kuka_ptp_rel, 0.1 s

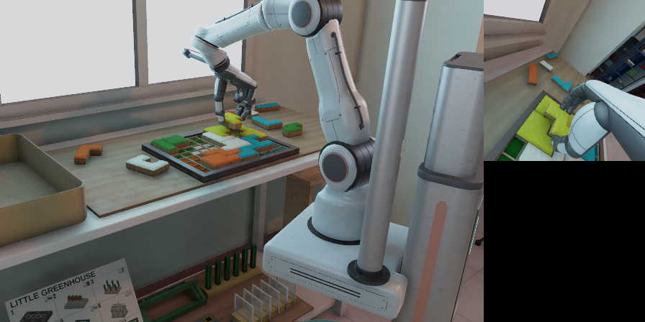R joints 16 18 94 -64 85 78, 571 -279 97, 1 0 -100, -25 -97 -1, 63, tips 21 24 177, 33 108 178, 9 108 177, -14 60 80, -31 60 72. Torso joints 360. Base. Camera -276 1069 570, 47 -80 -37, -85 -52 4

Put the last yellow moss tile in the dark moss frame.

PTP_REL {A1 0.26, A2 0.07, A3 0.43, A4 0.12, A5 -0.26, A6 0.70}
GRIP(48.4)
